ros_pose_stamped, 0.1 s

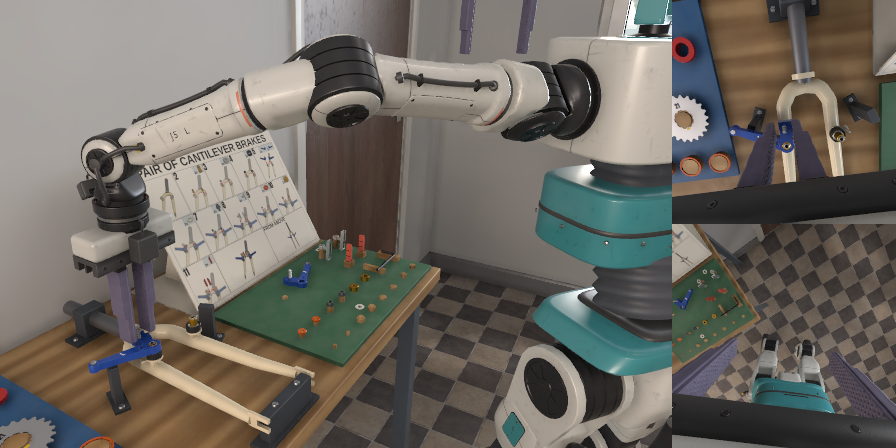R 365 73 469, 0 0 -100, 0 -100 0, 128. L 139 806 95, 3 2 -100, 65 -76 0, 23. Base. Camera -550 754 513, 87 -32 -37, -34 -94 1
right_pose: {position: {x: 0.3655, y: 0.0726, z: 0.4695}, orientation: {x: -1.000, y: 0.000, z: 0.000, w: 0.000}}
right_gripper: {position: 0.1280}
left_pose: {position: {x: 0.1393, y: 0.8058, z: 0.0954}, orientation: {x: -0.939, y: -0.344, z: -0.017, w: 0.006}}
left_gripper: {position: 0.0226}
base: {forward: 0.0000, left: 0.0000, turn_left: 0.000}

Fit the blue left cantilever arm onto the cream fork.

right_pose: {position: {x: 0.3655, y: 0.0727, z: 0.4695}, orientation: {x: -1.000, y: 0.000, z: 0.000, w: 0.000}}
left_pose: {position: {x: 0.1397, y: 0.8057, z: 0.0957}, orientation: {x: -0.939, y: -0.344, z: -0.019, w: 0.006}}
left_gripper: {position: 0.0223}
